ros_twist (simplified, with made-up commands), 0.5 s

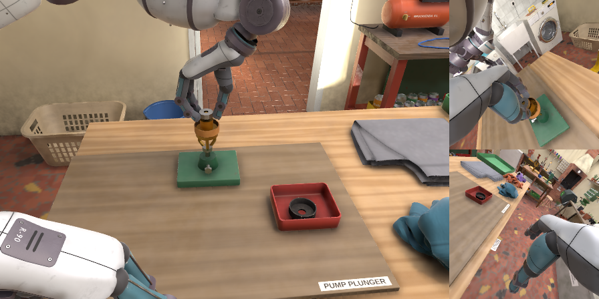R 684 -202 217, 0 0 -100, 100 0 0, 119, tips 21 -14 152, 30 130 154, 6 130 155. L 795 298 187, 0 -1 -100, 100 -9 0, 25, tips 19 -35 154, 34 -79 155, 8 -80 155. Camera 812 -402 581, 3 81 -58, 100 -3 0

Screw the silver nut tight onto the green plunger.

right_twist: {linear: {x: 0.000, y: 0.000, z: 0.000}, angular: {x: 0.00, y: 0.00, z: 0.00}}
right_gripper: {position: 0.119}
right_thumb: {thumb_x: 0.000, thumb_y: 0.000, thumb_z: 0.000}
right_index: {index_x: 0.000, index_y: 0.000, index_z: 0.000}
right_middle: {middle_x: 0.000, middle_y: 0.000, middle_z: 0.000}
left_twist: {linear: {x: 0.000, y: 0.001, z: 0.000}, angular: {x: 0.00, y: 0.00, z: -0.01}}
left_gripper: {position: 0.038}
left_thumb: {thumb_x: 0.002, thumb_y: 0.016, thumb_z: 0.000}
left_index: {index_x: 0.001, index_y: -0.013, index_z: 0.000}
left_middle: {middle_x: 0.000, middle_y: -0.016, middle_z: 0.000}
